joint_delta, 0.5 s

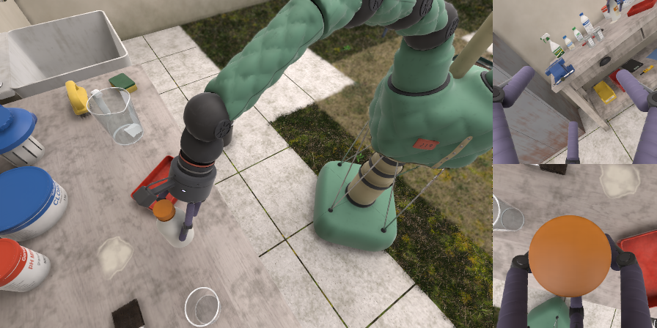R joints 38 49 1 49 -14 41 144, 656 -686 122, 42 -24 -87, -4 -97 24, 69. L joints 20 8 33 114 94 65 9, 501 94 233, 53 -84 -7, -84 -52 -13, 102. Torso joints 255. Camera 807 -504 604, -55 -14 -82, -24 97 0

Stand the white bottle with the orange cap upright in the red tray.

R578442516551521472495492 L499501501499501499499500
